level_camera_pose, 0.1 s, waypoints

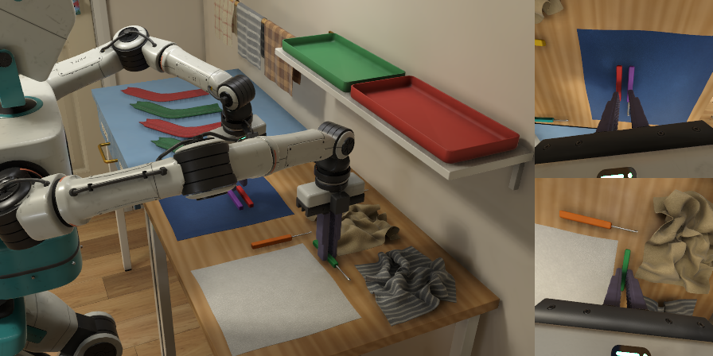R 127 757 1010, 0 100 1, 90 -1 43, 10. L -70 728 1247, -3 98 22, -83 10 -55, 19. Base. Camera 1554, 0 50 87, 100 0 0
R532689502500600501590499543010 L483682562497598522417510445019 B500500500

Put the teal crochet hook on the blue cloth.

R532689503500600500590500543008 L484682565504598519424515436019
